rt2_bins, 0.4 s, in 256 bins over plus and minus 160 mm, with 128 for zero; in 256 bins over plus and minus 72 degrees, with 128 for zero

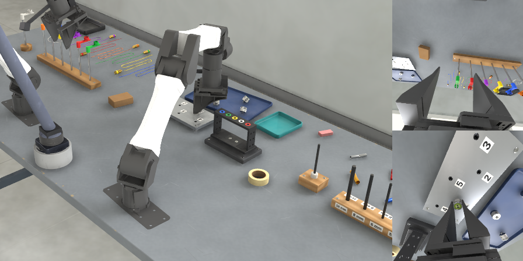R 455 -62 33, -1 0 -100, 69 72 0, 19. L 215 317 189, 32 -1 -95, 1 100 -1, 75. Camera -579 -1245 885, 57 65 -51, 76 -65 3

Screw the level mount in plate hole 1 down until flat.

0 129 128 128 128 126 60 119 128 128 128 128 128 128 0
